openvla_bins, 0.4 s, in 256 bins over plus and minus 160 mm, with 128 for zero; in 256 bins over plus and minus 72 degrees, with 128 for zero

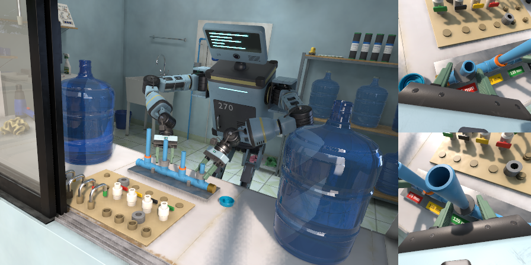R -162 132 1307, -1 91 -42, -99 -7 -12, 55. L 12 178 1217, -64 76 -13, -52 -30 80, 55. Base. Camera 608, 10 -95 -29

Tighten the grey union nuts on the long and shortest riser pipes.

128 127 128 127 141 131 80 128 128 128 128 128 128 127 128 128 128
